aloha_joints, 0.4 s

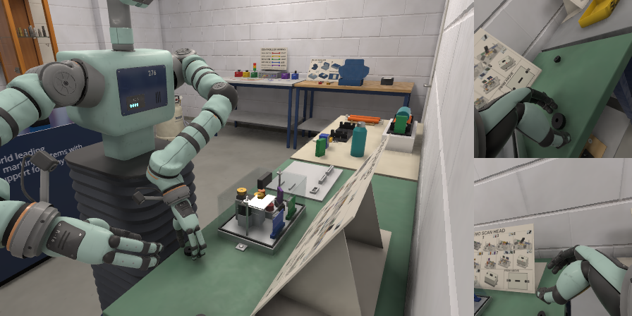R joints 14 69 -2 84 131 -58 29, 510 -419 211, 14 81 -57, 99 -17 0, 35, tips 13 15 104, 20 63 105, 6 63 105. L joints 87 -8 -100 70 -158 77 -101, 393 -204 16, 0 0 -100, -97 26 0, 45, tips 13 -12 105, 20 -68 105, 5 -69 105. Torso joints 314. Base. Camera 803 -643 469, -49 80 -36, 85 52 -2
[1.517, -0.140, -1.745, 1.213, -2.750, 1.336, -1.768, 0.55, 0.013, -0.012, 0.105, 0.020, -0.068, 0.105, 0.005, -0.069, 0.105, 0.249, 1.209, -0.037, 1.464, 2.279, -1.013, 0.500, 0.44, 0.013, 0.015, 0.104, 0.020, 0.063, 0.105, 0.006, 0.063, 0.105, 0.314, 0.000, 0.000, 0.000]

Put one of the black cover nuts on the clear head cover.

[1.507, -0.143, -1.746, 1.208, -2.761, 1.335, -1.766, 0.48, 0.013, -0.012, 0.105, 0.020, -0.066, 0.105, 0.005, -0.067, 0.105, 0.249, 1.209, -0.037, 1.463, 2.280, -1.013, 0.499, 0.44, 0.013, 0.015, 0.104, 0.020, 0.064, 0.105, 0.006, 0.063, 0.105, 0.315, 0.000, 0.000, 0.000]
